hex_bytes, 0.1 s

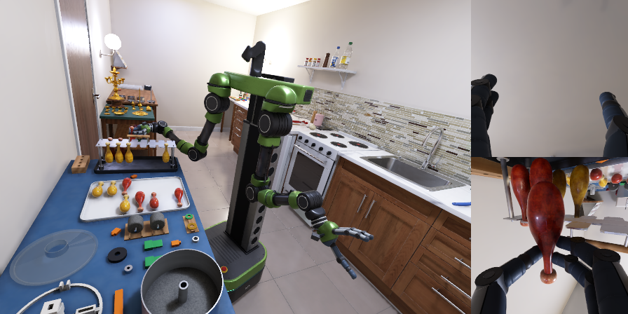R -582 480 1288, -20 3 -98, 98 7 -20, 11, tips 0 -16 144, 12 15 146, -12 8 146. L 464 484 491, 47 -8 -88, 4 100 -7, 126, tips 0 75 145, 12 -74 147, -12 -74 147. Base. Camera 652, 6 39 92, 99 -15 0

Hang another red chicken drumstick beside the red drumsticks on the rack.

85482885E7F97F3823FFF800800800800800800800800800800800800800800800000800800800800800800800800800800800800
